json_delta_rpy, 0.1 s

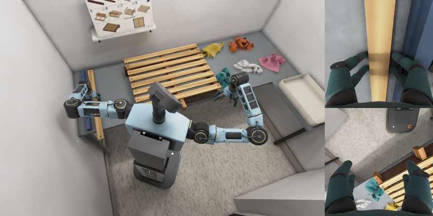R 363 -349 315, 0 0 -100, 0 100 0, 112, tips 19 -66 131, 19 66 131, -19 66 131, -19 -66 131. L 223 627 15, -1 0 -100, -58 81 0, 53, tips 18 35 131, 19 -35 131, -19 -35 131, -19 34 131. Base. Camera -299 -115 1245, 45 13 -88, 30 -95 2

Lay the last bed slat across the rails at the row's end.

{"left": {"grip": 0.36, "index": {"index_x": 0.0, "index_y": 4.0, "index_z": 0.0}}}
